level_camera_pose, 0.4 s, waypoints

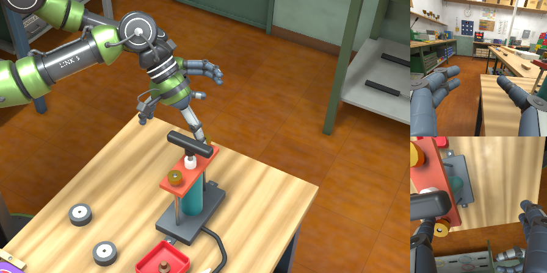R -68 811 817, 1 100 0, -81 0 59, 126, tips 0 -80 143, 12 74 146, -12 74 147. L 9 853 1012, 85 0 -52, -52 -1 -85, 60, tips 0 39 146, 12 -38 146, -12 -38 147. Base. Camera 1003, 0 71 70, 100 0 0
R483703454501600500419500559126t500500500i500500500m500500500 L502713503585500448448499415060t500500500i500500500m500500500 B500500500

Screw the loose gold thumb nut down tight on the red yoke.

R481703462500600500419500558126t500509504
